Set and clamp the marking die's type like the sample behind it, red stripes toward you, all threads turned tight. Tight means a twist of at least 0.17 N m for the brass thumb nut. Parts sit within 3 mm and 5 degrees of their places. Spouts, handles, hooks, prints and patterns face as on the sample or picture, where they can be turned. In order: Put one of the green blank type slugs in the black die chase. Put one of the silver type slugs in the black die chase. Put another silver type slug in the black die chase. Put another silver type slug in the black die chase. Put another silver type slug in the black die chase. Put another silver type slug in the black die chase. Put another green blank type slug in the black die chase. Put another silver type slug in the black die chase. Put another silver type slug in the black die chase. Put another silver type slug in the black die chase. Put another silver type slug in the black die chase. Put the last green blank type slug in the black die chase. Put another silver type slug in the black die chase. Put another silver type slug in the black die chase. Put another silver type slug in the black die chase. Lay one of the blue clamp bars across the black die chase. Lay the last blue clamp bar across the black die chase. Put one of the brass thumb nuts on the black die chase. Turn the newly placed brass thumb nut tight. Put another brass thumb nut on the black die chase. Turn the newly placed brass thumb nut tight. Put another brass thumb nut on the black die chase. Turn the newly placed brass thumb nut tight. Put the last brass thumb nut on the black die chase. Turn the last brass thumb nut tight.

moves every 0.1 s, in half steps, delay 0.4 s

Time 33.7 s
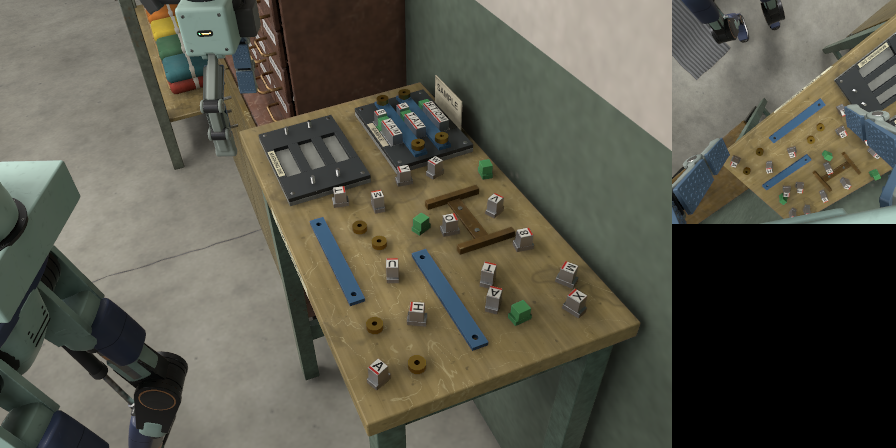C542 R455617435501600499509500600138e373520424

hold
B503498505
B512494516
B525489532
B536484546
B545480558
B550477566
B553477569
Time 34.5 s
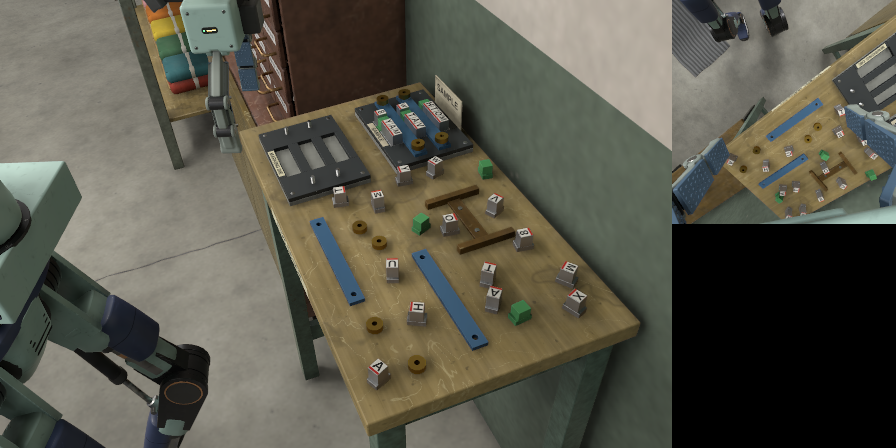C542 R458617437501600499505501600138e374520423

B552478568
B548479563
B541481554
B531486542
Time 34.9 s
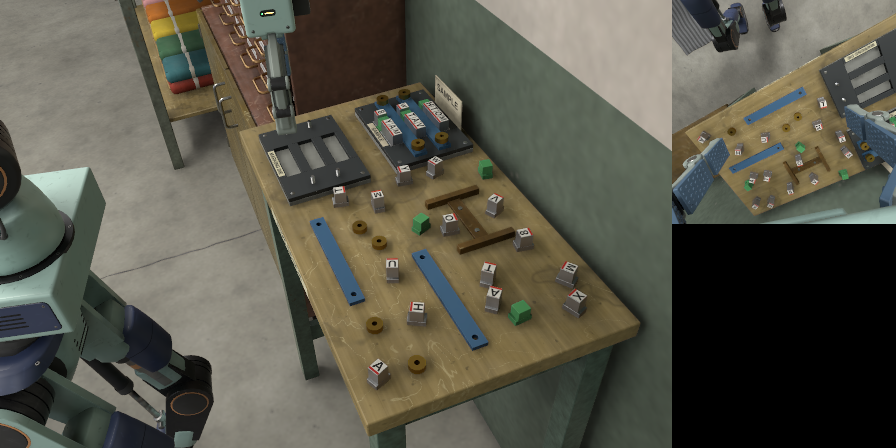C542 R473617446501600500487501599138e392520418

B521491528
B509496512
hold
hold
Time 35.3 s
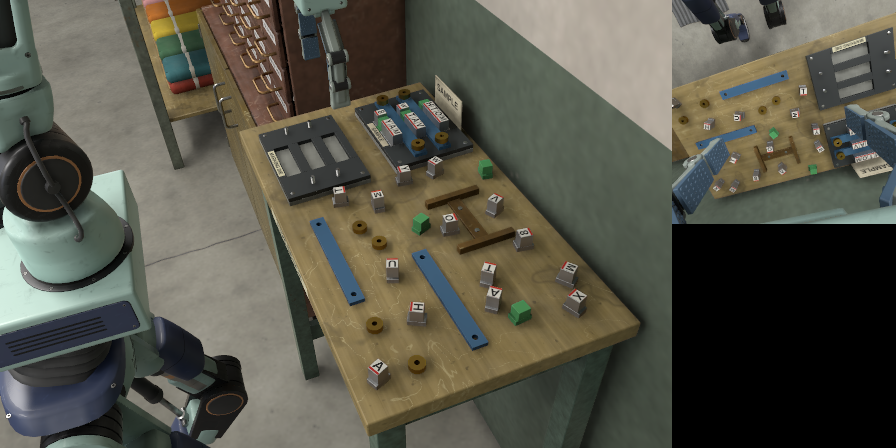C542 R486617459501600500469501595138e412520416

hold
hold
hold
hold
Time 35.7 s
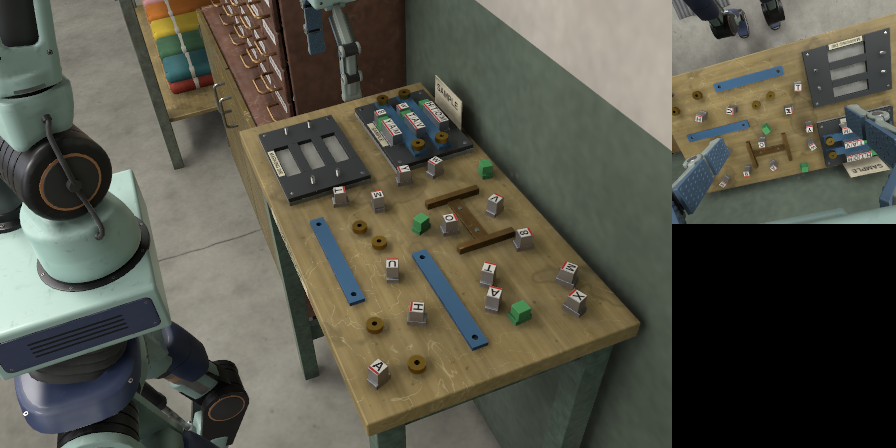C542 R487617461501600500466501594138e417520417

R508508498500508500460
R517518494500516500460
R530536488500532500460
R541550484500546500460
R553560481500556500460
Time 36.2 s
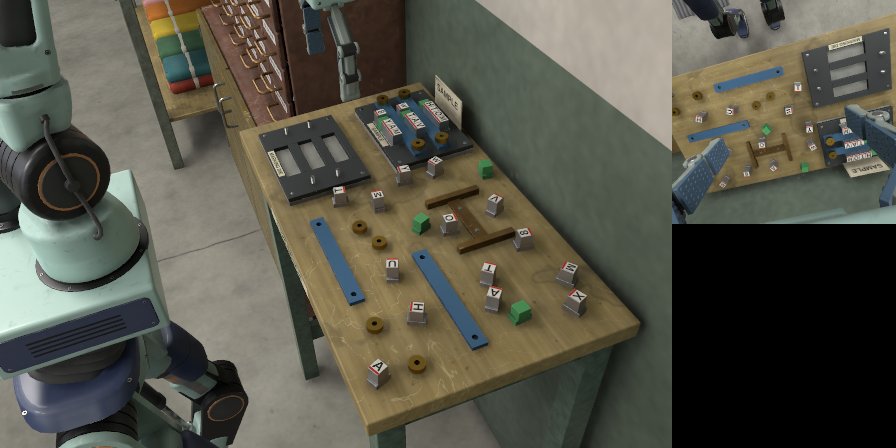C542 R487617461501600500466500594138e417520416

R561562479500564500460
R563564478500568500460
R564564476500566500460
R562564476500564498471
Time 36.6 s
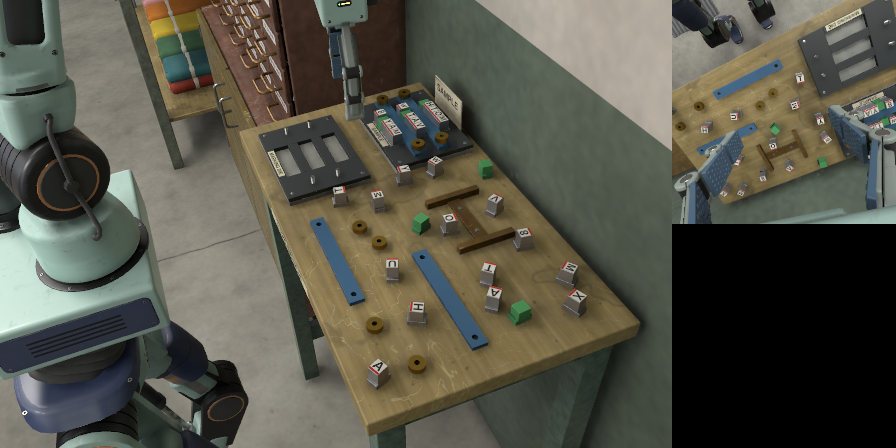C542 R495626458501600500494500600095e425522422

R561564479500564498500
R551564481501556498500
R541566484501544498500
R524564490500528498500
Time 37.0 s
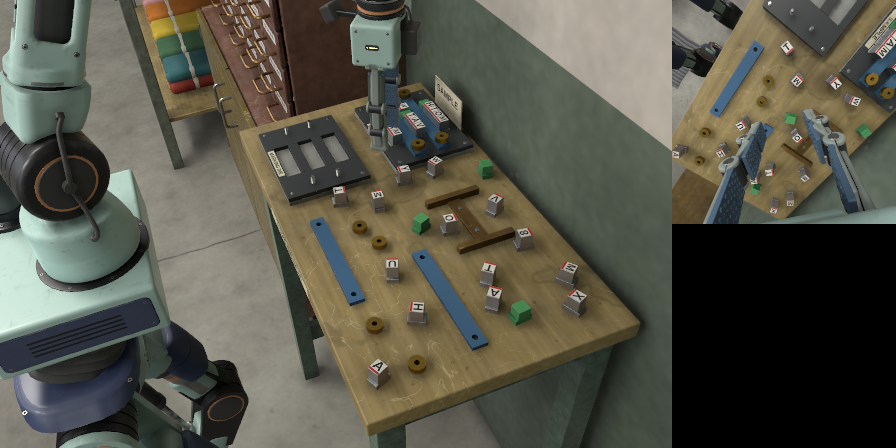C542 R507639454499600499537501593044e435527428

R511564495500514498500
R504560499
R500554500
R498538500500500500500
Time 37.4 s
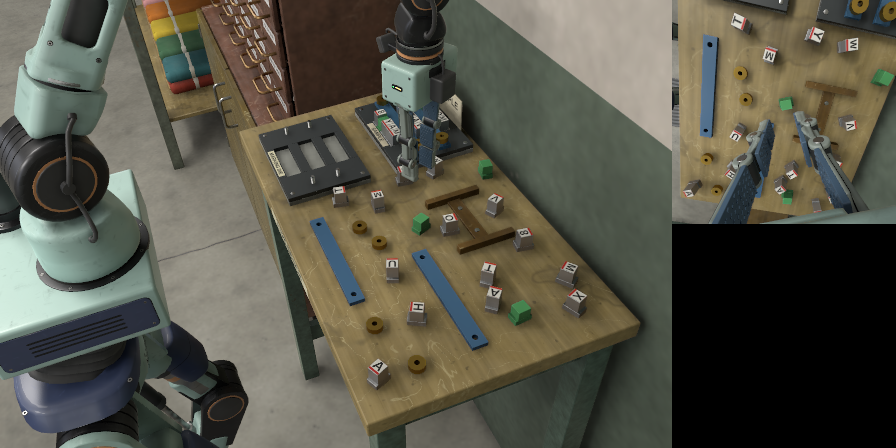C542 R519653450500600500572500569030e447535434

R498522500
R500510500
hold
hold
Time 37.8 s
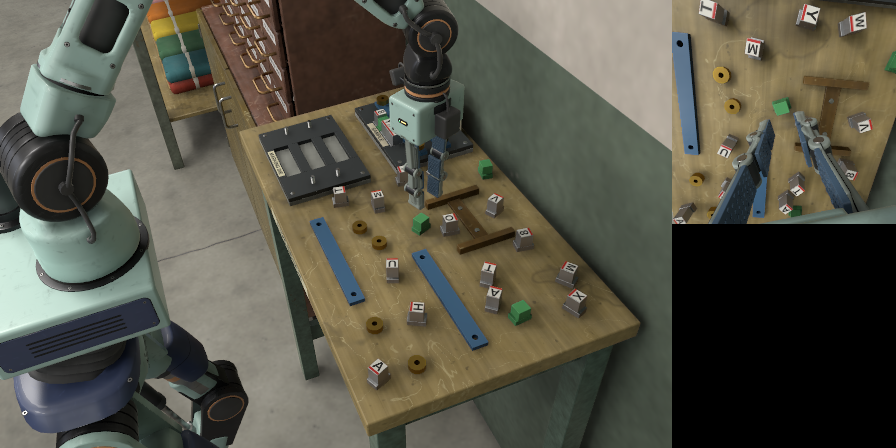C542 R520667449500600500576500565030e454541438

hold
R498508500500498500500
R496518501500496500500
R496526501500494500500
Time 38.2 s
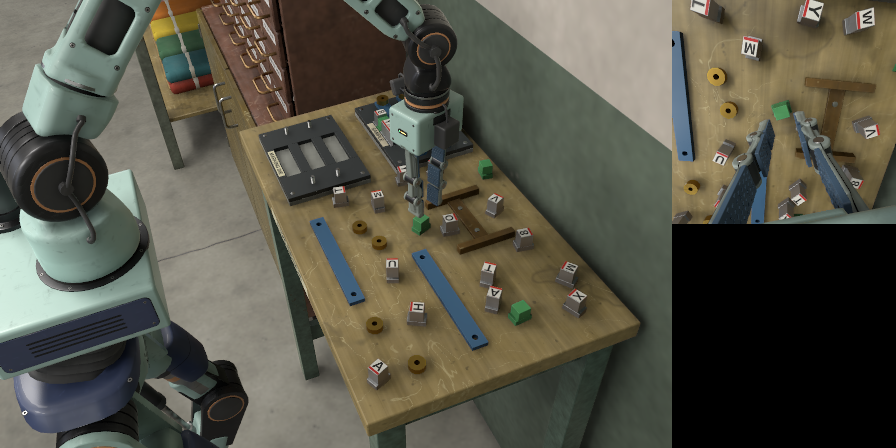C542 R520670449500600500576500564030e455542438

R498532500
R498532499500498500500
R498528500
R500520500
R500514500
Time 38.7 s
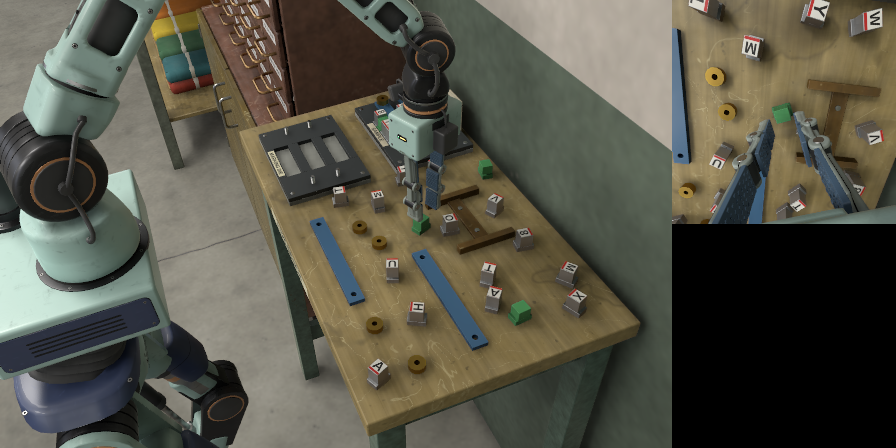C542 R520673450500600500575500567030e456543439

hold
hold
R500500500
hold
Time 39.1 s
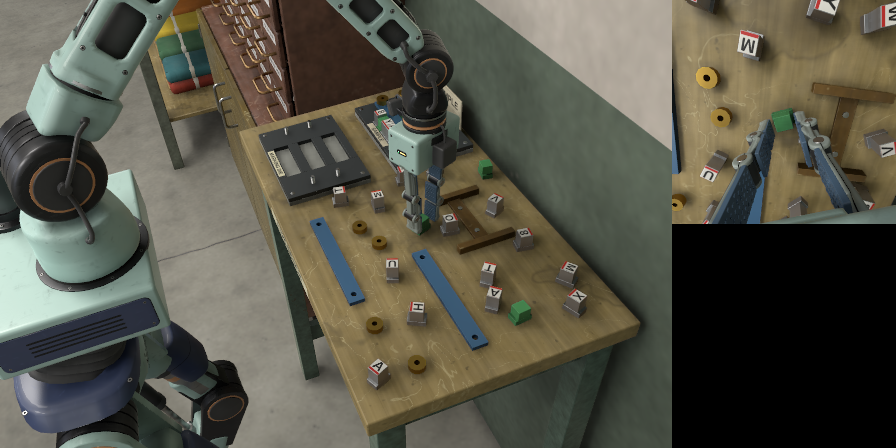C542 R519679449500600500574500567029e459546440

R500500500500500500486
hold
hold
hold
R500498500
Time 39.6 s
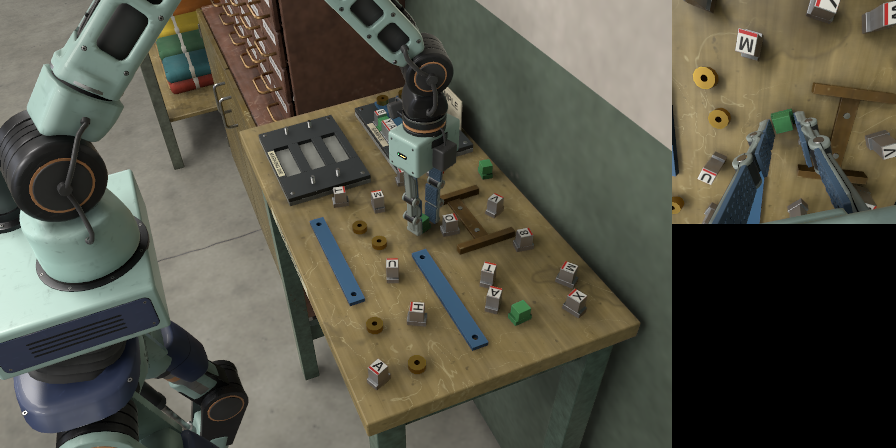C542 R520680450500600500574500567030e460547440

R500488500
R500474500
R497454505
R493442512500502500500
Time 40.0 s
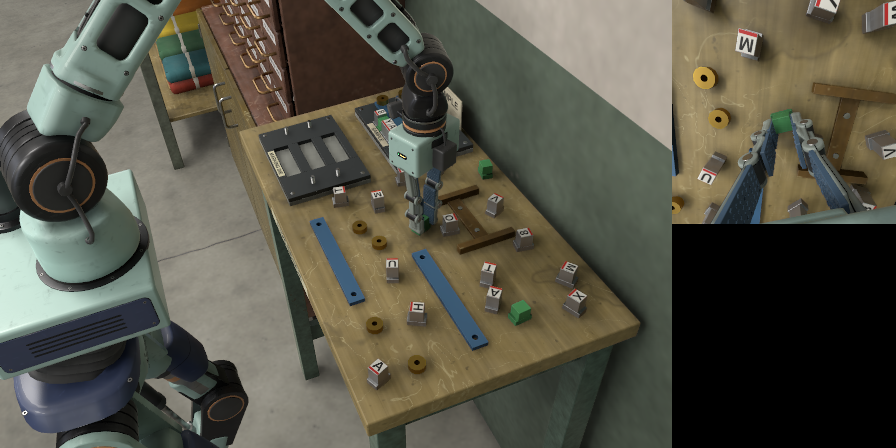C542 R520680450500600500574500567020e460546440

R482450529500506500500
R470466547500508502500
R459484568499512502500
R450496582498514500500
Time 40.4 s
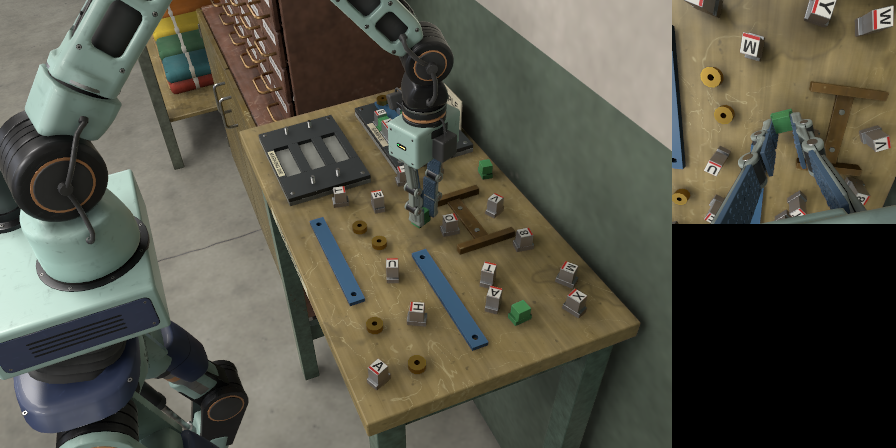C542 R519674450500600500574500567020e457543439

R444502590500516500500
R444502590502516500500
R446500590500516500500
R446500592500516500500
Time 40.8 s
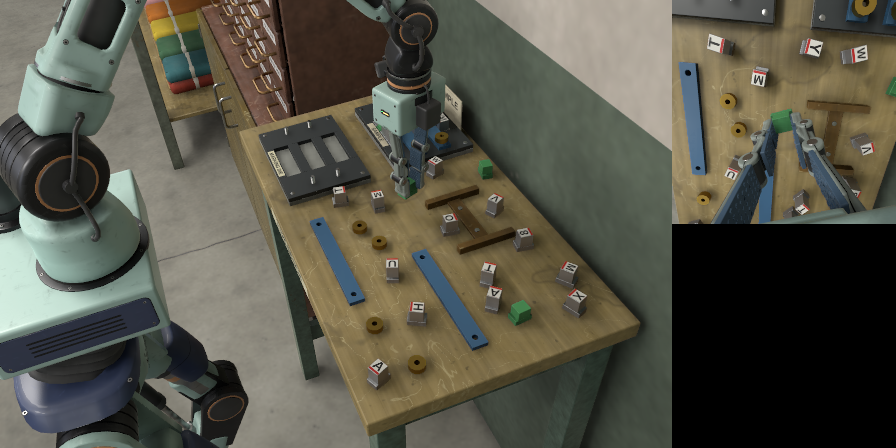C542 R513666460500600500578500562020e449539442

R445500592500516500500
R442500591500516502500
R446500590502516500500
R445502588502516500500
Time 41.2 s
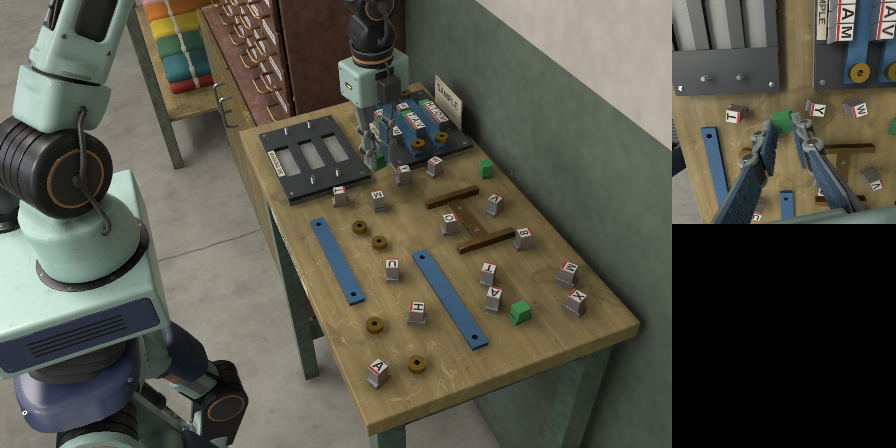C542 R500666482500600499586500551020e439540453

R453506576500512500500
R463514561500510502500
R477526541502508501500
R487534522
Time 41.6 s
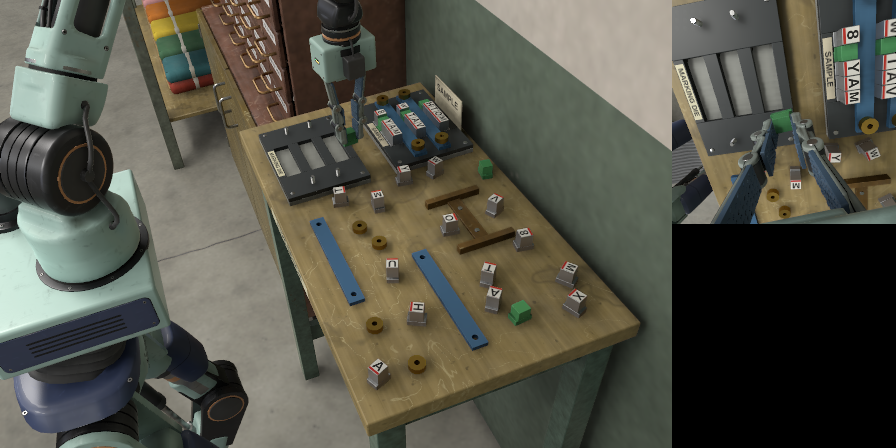C542 R489666500500600500591500541020e433542460

R494528510
R499520502
hold
hold
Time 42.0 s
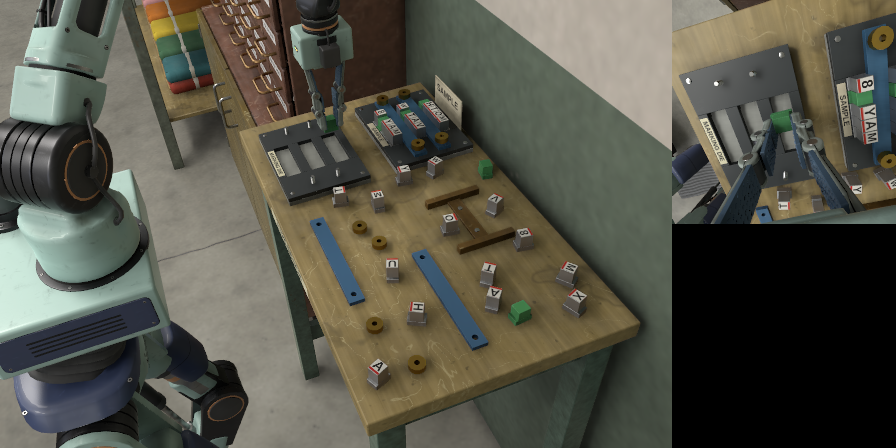C542 R481670514500600500594500533020e429548468

R500500500
hold
hold
R499504504
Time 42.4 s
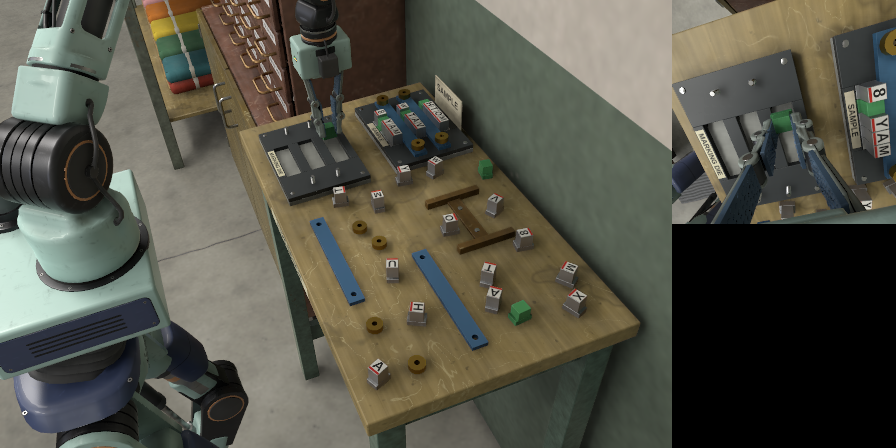C542 R480674515500600500594500533020e430549469

R498506509
R500510508
R501510504
R500510502
R499508502
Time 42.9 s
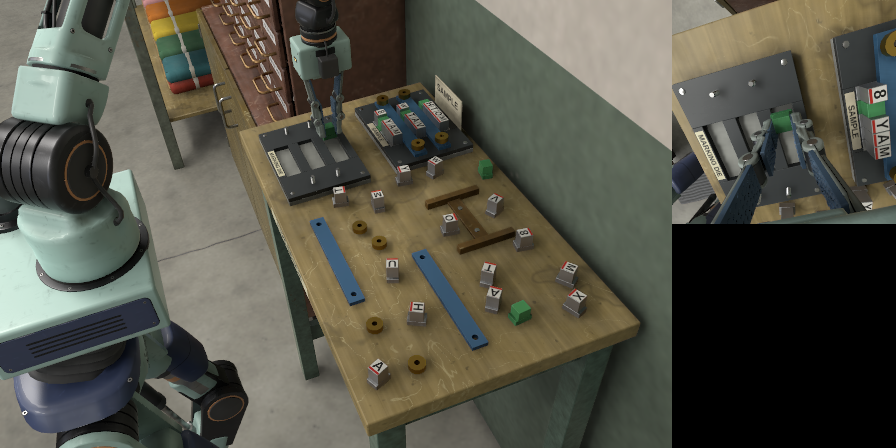C542 R480675516500600500594500533020e430550469

R499506502
R500504500
R500502500
hold
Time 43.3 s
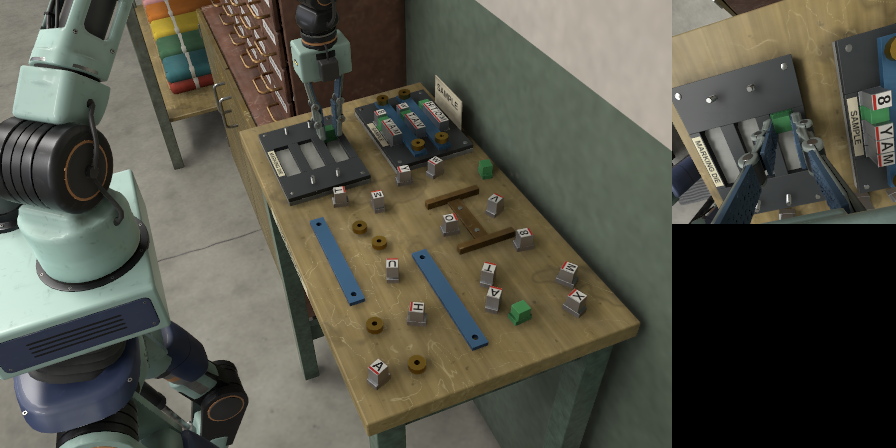C542 R480677516500600500594500533020e430551470

hold
R500492498
R501482498
R501482498
R500490500
R500496500
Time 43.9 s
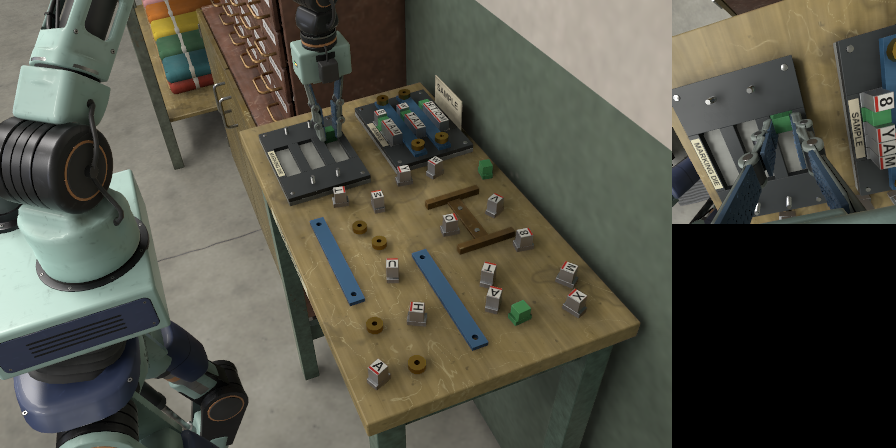C542 R480677516500600500594500533020e430551470

hold
hold
hold
R500502500
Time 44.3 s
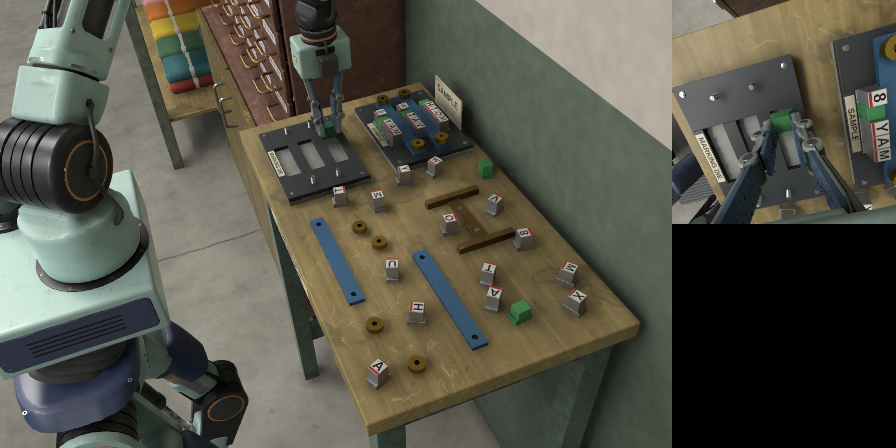C542 R480674516500600500594500533020e430550469

R500506500
R500510500
R500510500
R500510502
R499508502
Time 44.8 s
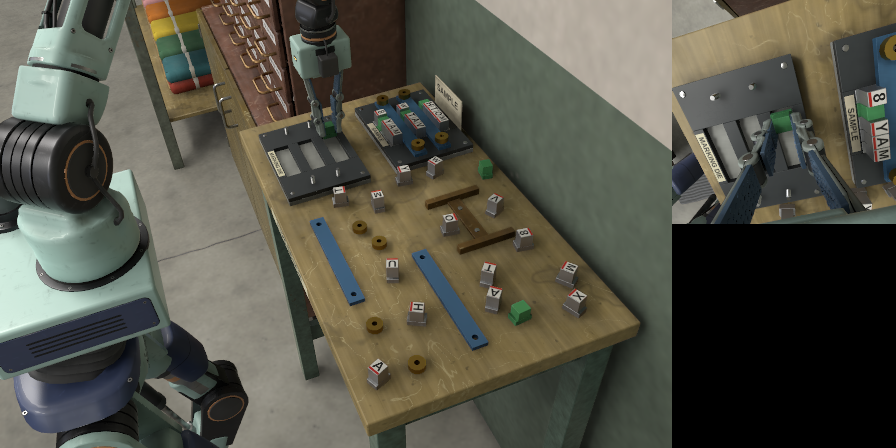C542 R480675516500600500594500533020e430550469

R499506502
R498506500
R500504500
hold
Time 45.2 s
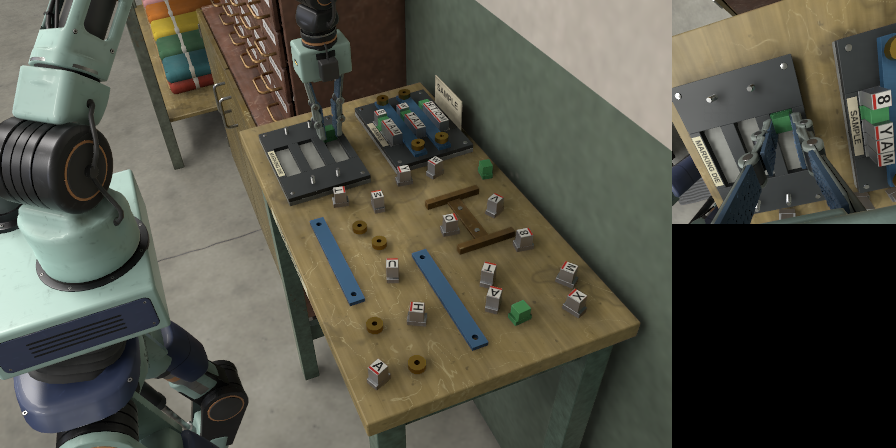C542 R480677516500600500594500533020e430551470

hold
R500502500500500500510
hold
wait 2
R500492500
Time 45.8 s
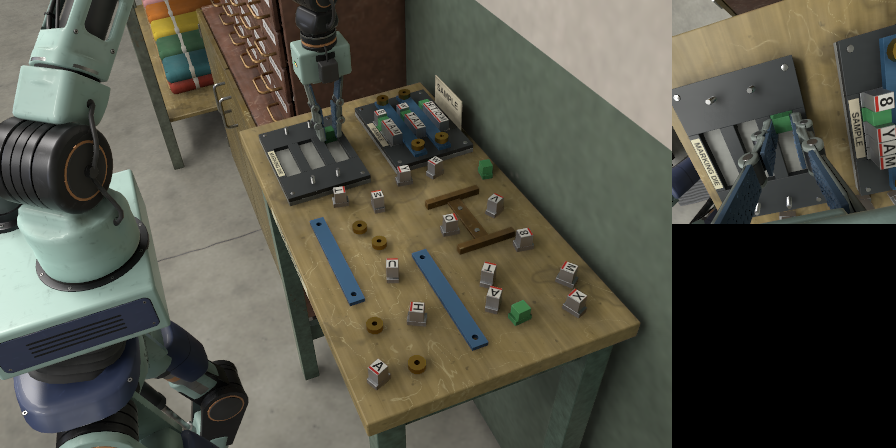C542 R480677516500600501594500533020e430551470

R500482500
R501470498
R504460491
R508464475500504500500
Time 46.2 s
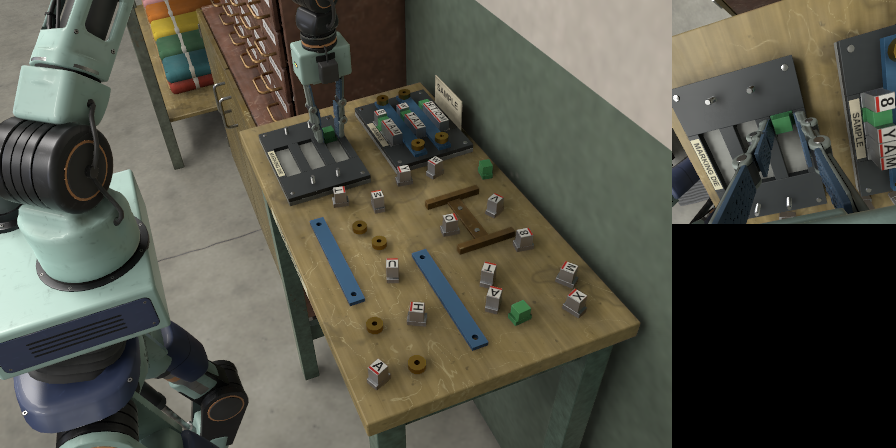C542 R480678516500600500594500533030e430552470

R513482452498506500500
R521496429498510500500
R526500407500512500500
R530500396500514500500
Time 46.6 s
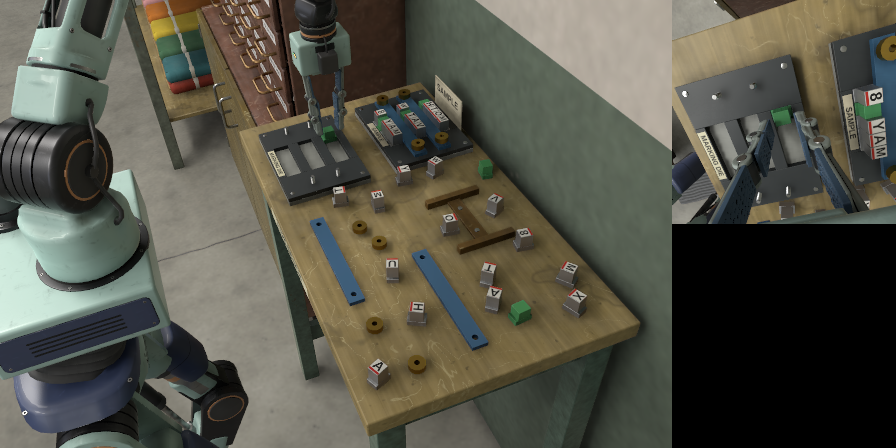C542 R480672516500600501594500533030e429548468

R531498391500514500500
R533500391498514500500
R531500393498514500500
R531500393498516500500
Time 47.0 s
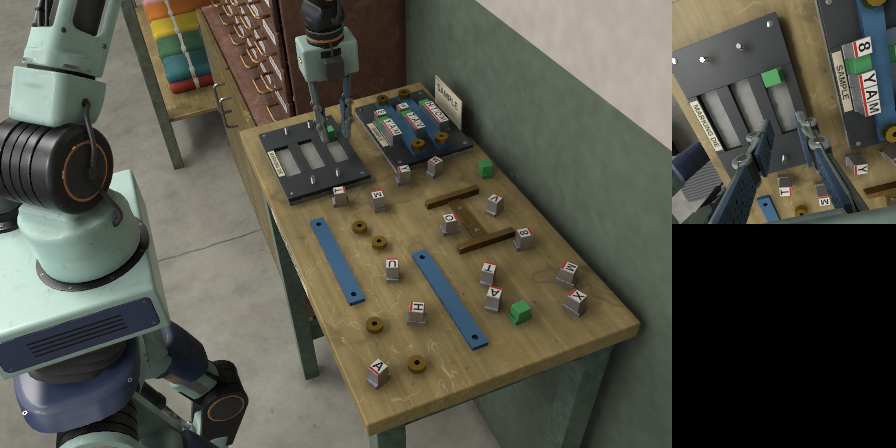C542 R485669498500600501597500526030e431541459

R531500393500516500500
R531500393500514498500
R531500393498514500500
R531500393498514500500
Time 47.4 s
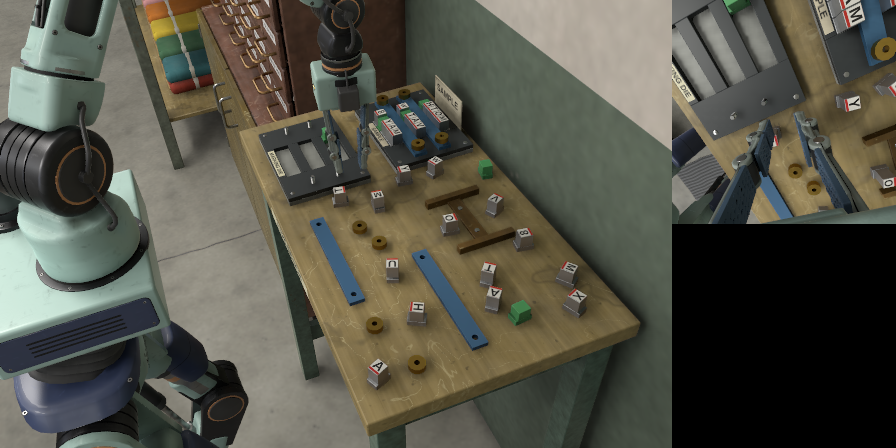C542 R492669474500600500599500515030e436536449

R533500393498514500500
R531500393500514500500
R531500393500514500500
R531500393498514499500
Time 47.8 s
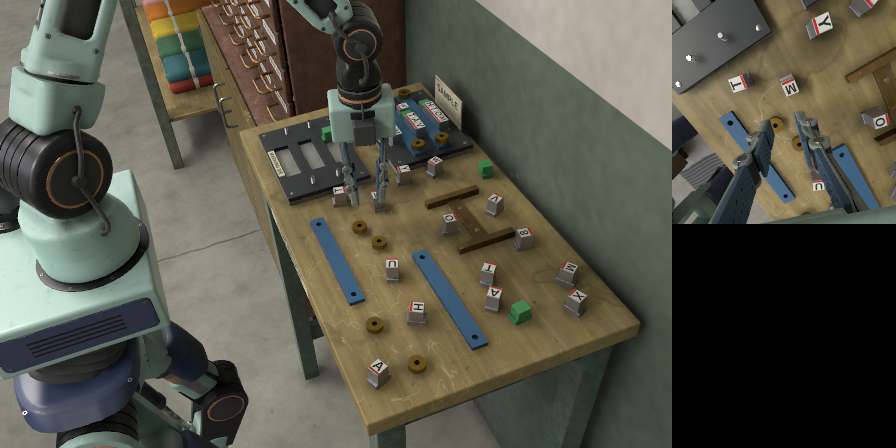C542 R498669453500600501600500505030e440534442

R531500393498514499500
R530506398500514500500
R527514411500512500500
R520518431498510500500
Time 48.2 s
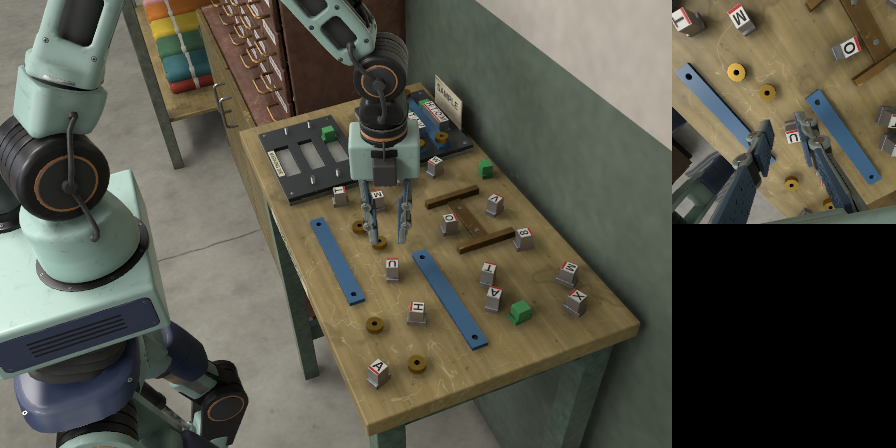C542 R505669429500600501600500494030e447534433

R514516455498506499500
R508510475500504498500
R502504491
hold
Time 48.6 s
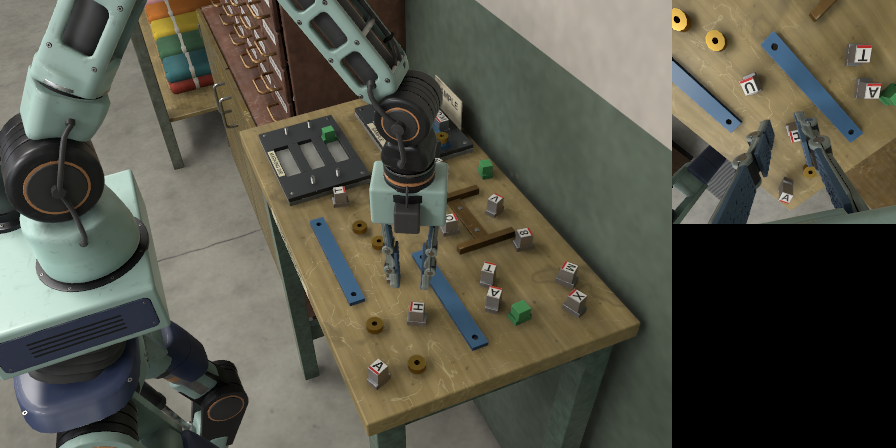C542 R511671407500600501599500484030e455536425

R498500500498500500500
R500500500
hold
R498504500
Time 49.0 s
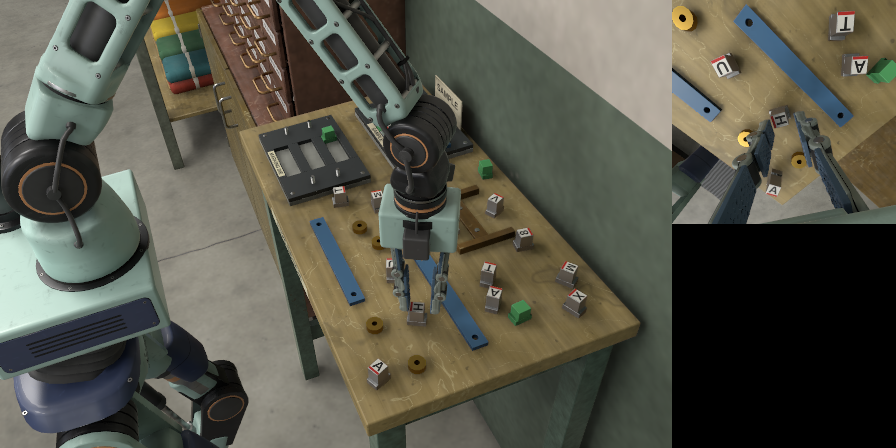C542 R513673400500600501598500480030e458538423

R494510501
R492518500
R496522499
R500518500
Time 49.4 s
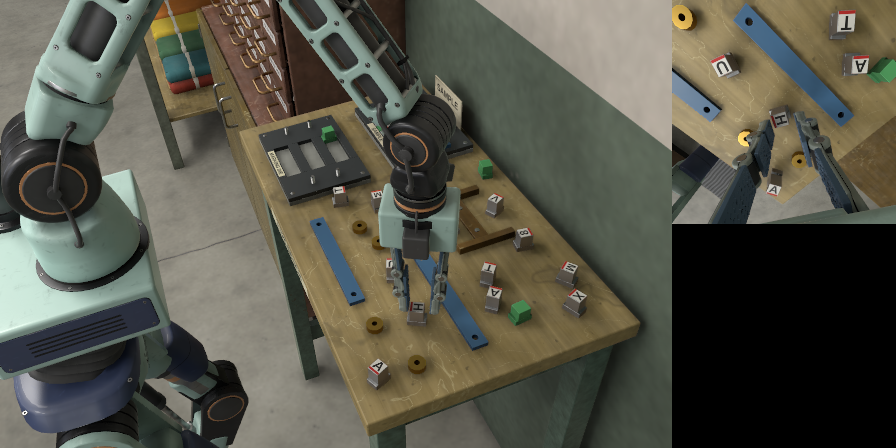C542 R513673400500600500598500480030e458539423

R500514500
R500508500
hold
hold
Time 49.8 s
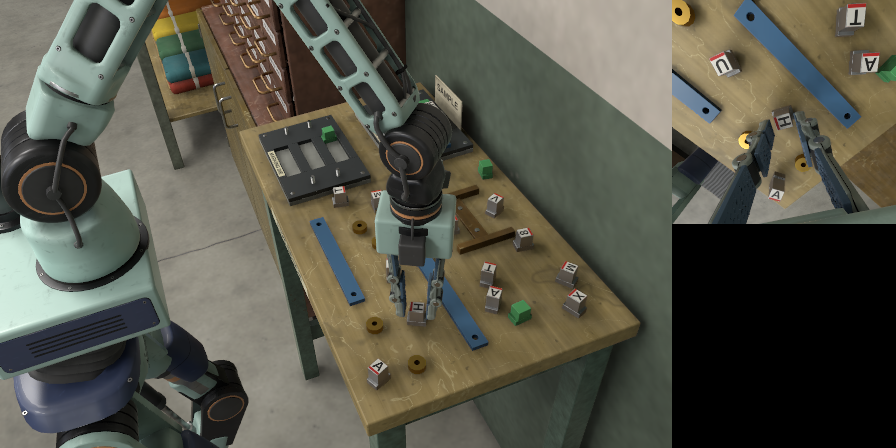C542 R512677400500600500598500480030e460540423

R500500500500500500485
hold
hold
hold
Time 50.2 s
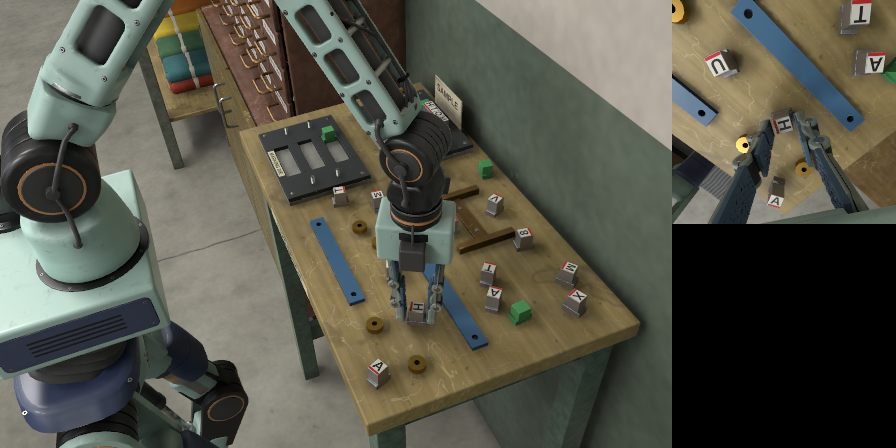C542 R512679400500600500598500480030e461541423

R500498500
R500488500
R500474502
R498452507500498500500
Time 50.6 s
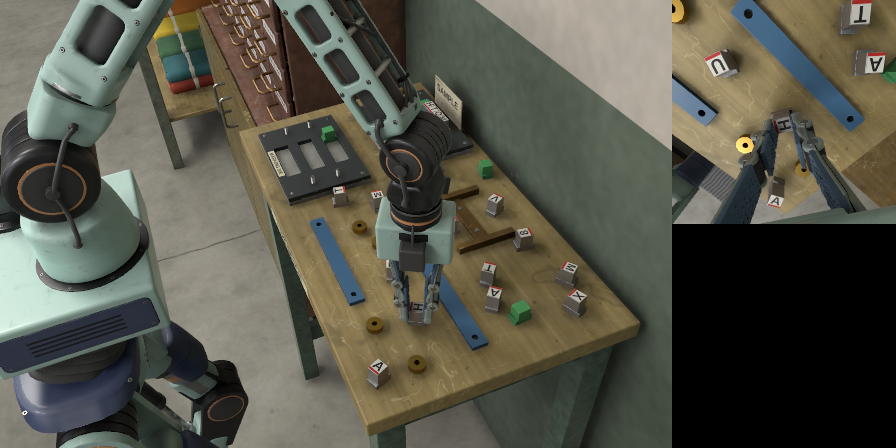C542 R512679400500600500598500480020e461541423

R496440516
R490448535500496500500
R485468555500492500500
R478486580500488502500
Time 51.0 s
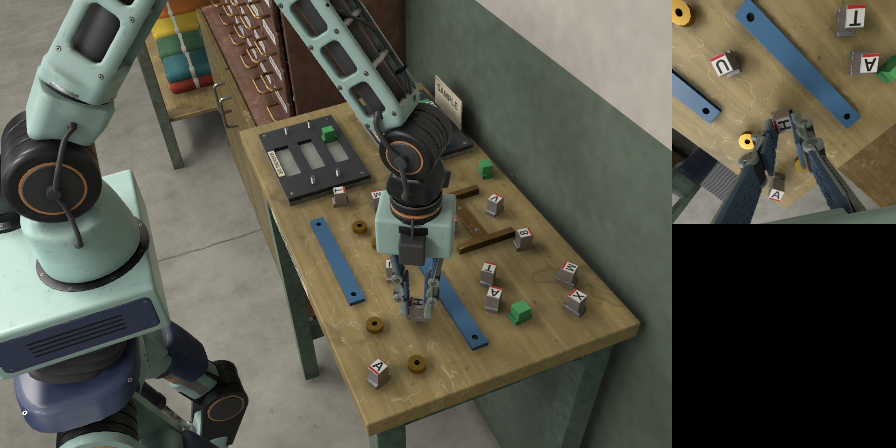C542 R512675401500600500598500481020e459539423

R472498595500486502500
R472500604500486500500
R471500606500486500500
R470500604500486500500
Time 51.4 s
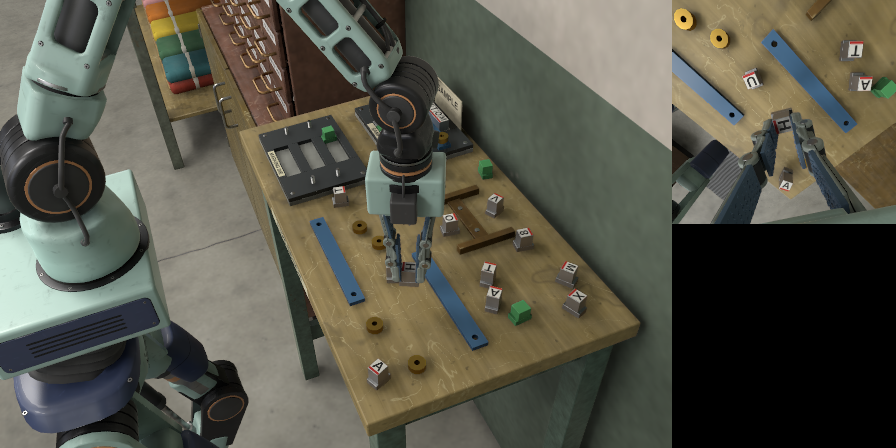C542 R509665410501600500599499485020e450533426

R470500604502486500500
R472500604502486501500
R470500604500484502500
R470500604500484500500
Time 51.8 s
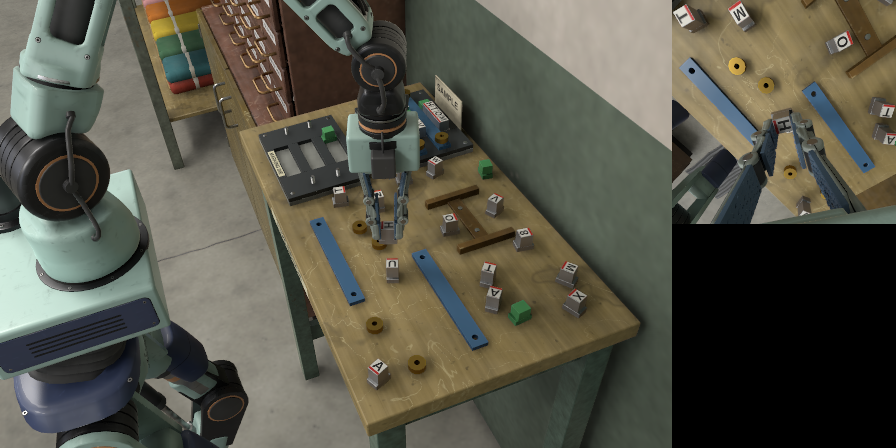C542 R502665436500600499600500497020e441532435

R470500604502486500500
R470500604502486500500
R472500604502486500500
R471500606502486500500
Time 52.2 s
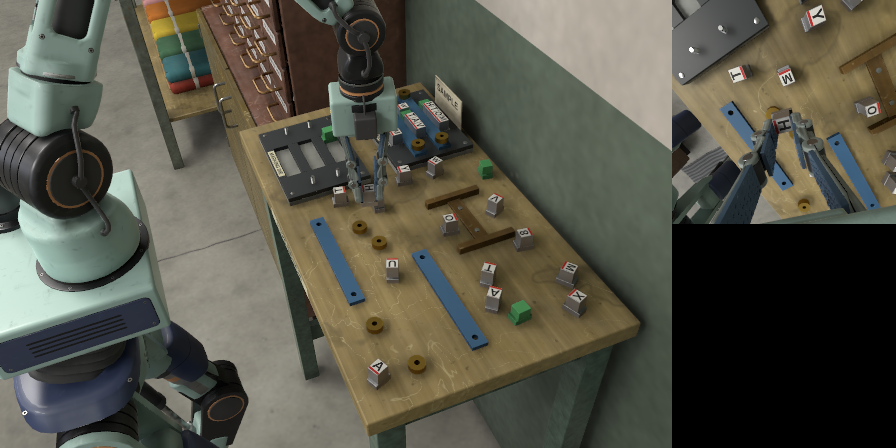C542 R497665456500600499600500507020e437532441

R472500604500486502500
R472500604500484502500
R472502604502486500500
R475508589502488500500
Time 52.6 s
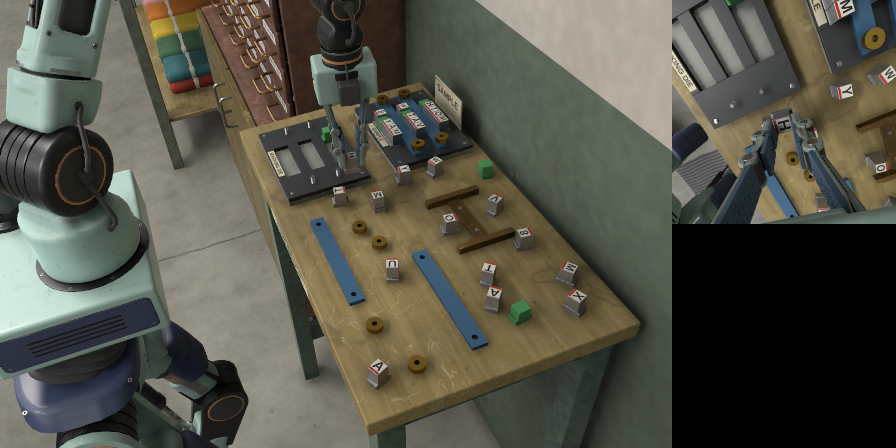C542 R490665482500600500598500519020e432536452

R479514573502490500500
R489526546502494500500
R494534524502496500500
R499530511
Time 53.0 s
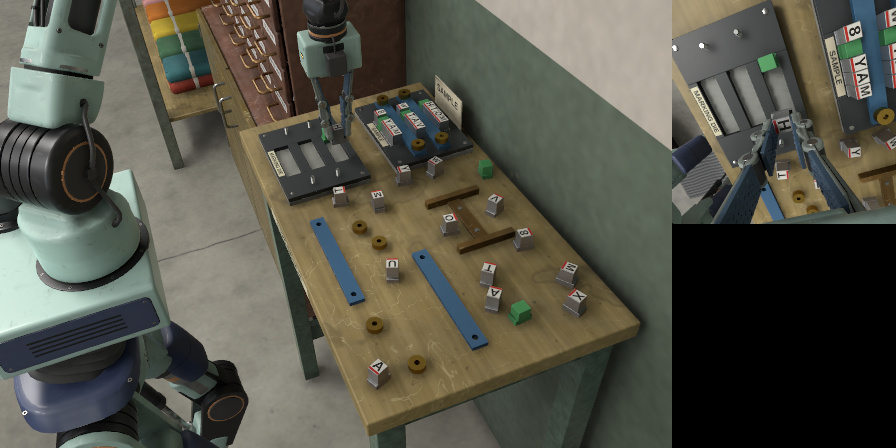C542 R484665502500600500596500528020e430540459

R500520502
hold
R500502498
hold
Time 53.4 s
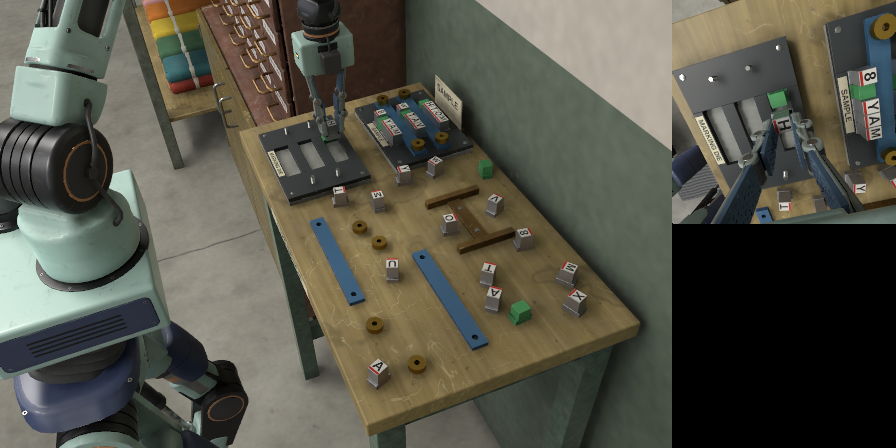C542 R482672511500600500594500533020e430547466

hold
R499502502
R497506505500498500500
R499508504
R500510502
R500510500
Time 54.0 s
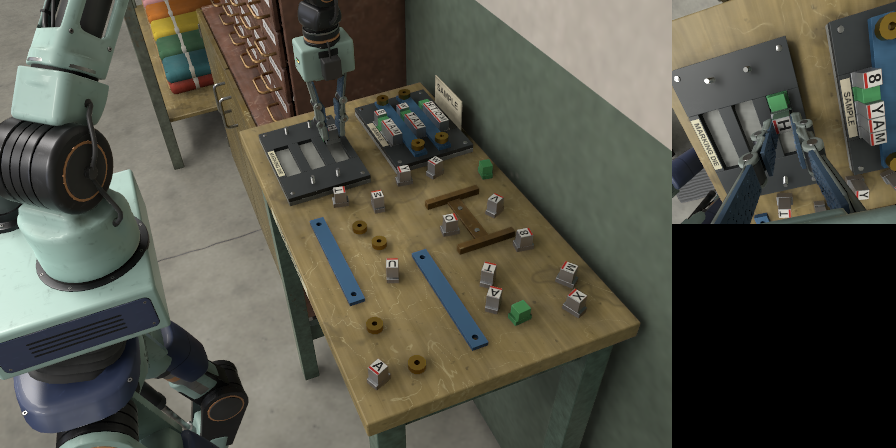C542 R482673511500600500594500533020e431547466

R499508502
R499506502
R499504502
hold
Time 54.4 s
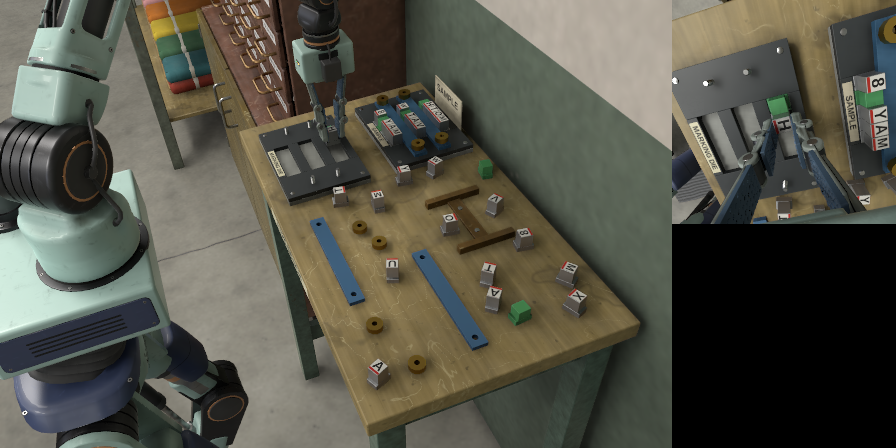C542 R482675512500600500594500534020e431548467

hold
R500502500500500500510
hold
hold
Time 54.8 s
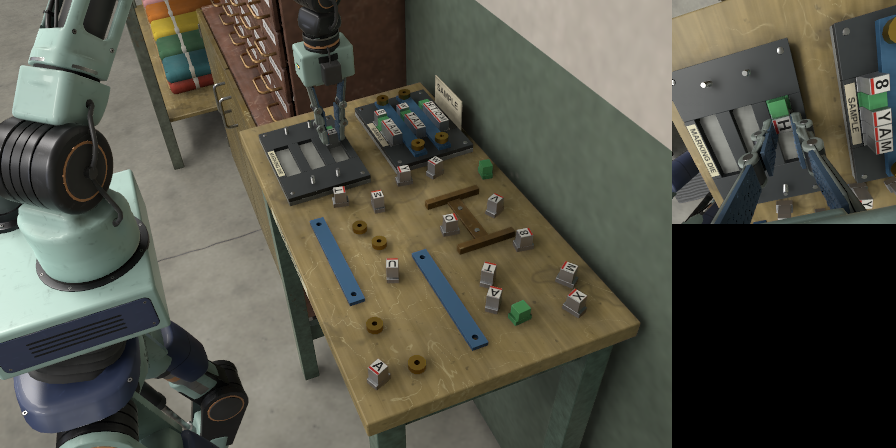C542 R481676512500600500594500534020e431549468

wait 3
R500500500
hold
R500494500
R500486500
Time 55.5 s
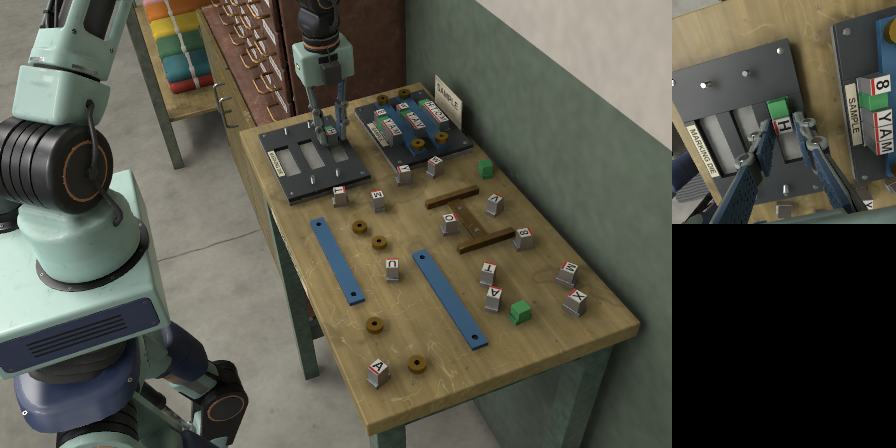C542 R481676512500600500594500534030e431549468

R500476498
R500468492
R502470477500504500500
R506484457500508500500
R507494436500510500500
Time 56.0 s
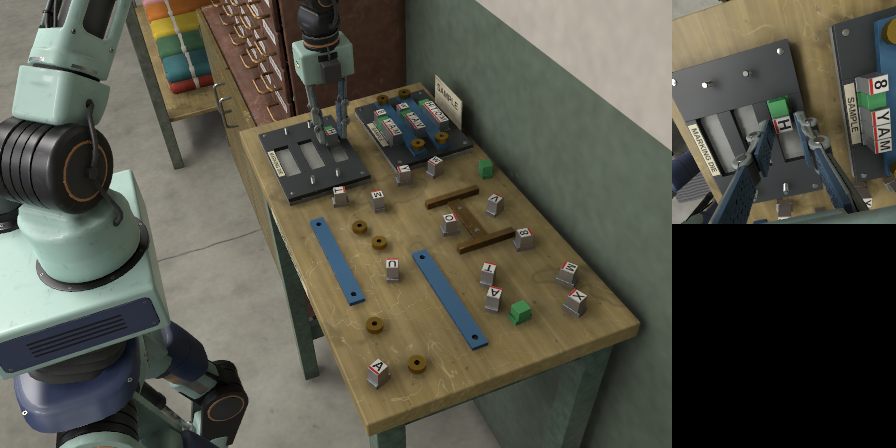C542 R481675512500600500594500534030e431549467

R508498418500514500500
R509500405500516500500
R510502399498518500500
R508506409498516500500
